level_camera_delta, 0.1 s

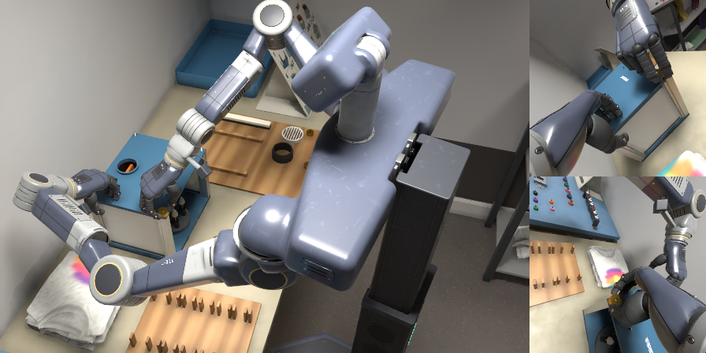R -248 1042 891, 1 100 0, -88 1 -48, 15, tips 15 32 123, 24 63 124, 6 62 123, -10 41 61, -21 40 55. L -391 1049 921, 11 97 19, -53 22 -82, 34, tips 15 -22 124, 21 -71 126, 4 -71 125, -12 -72 121, -27 -73 109. Base. Camera 2055, 0 72 69, 100 0 0

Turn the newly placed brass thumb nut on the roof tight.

R498499499500516500485t506543475i496478491m500481491r500500498l500500498 L500508499498500500501t500500500i500500500m500500501r500500500l500500500 B500500500
